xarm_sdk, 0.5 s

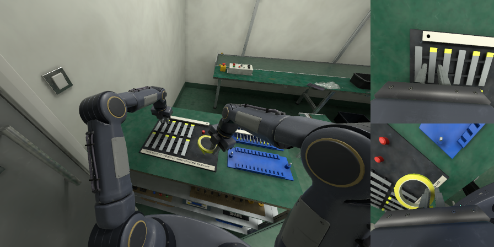R 437 -20 108, -5 19 -98, -74 -67 -9, 12. L 617 289 56, 18 -1 -98, -3 -100 0, 27. Base. Camera 53 20 636, 69 17 -70, 24 -97 0
right.set_servo_cartesian([436.7, -20.2, 107.9, -174.8, 9.8, -46.7])
right.set_gripper_position(96)
left.set_servo_cartesian([616.8, 289.5, 55.5, 179.8, -10.1, -1.8])
left.set_gripper_position(208)
base.move(0.0, 0.0, 0.0)

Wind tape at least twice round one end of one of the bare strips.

right.set_servo_cartesian([415.8, -72.2, 134.8, -152.7, 4.6, 9.3])
right.set_gripper_position(0)
left.set_servo_cartesian([615.4, 327.5, 54.0, 180.0, -19.6, -1.9])
